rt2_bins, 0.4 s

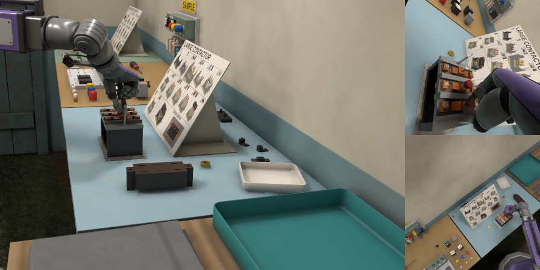R 600 32 128, 19 -6 -98, 23 97 -2, 0, tips 16 38 121, 16 64 122, 7 32 70, -8 29 64, -17 30 57. Base. Camera 894 -1112 479, -6 94 -34, 100 8 5

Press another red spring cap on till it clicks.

0 128 128 128 128 128 128 255 127 114 133 126 143 132 128 128 128 128 128 130 128 128 128 128 128 128
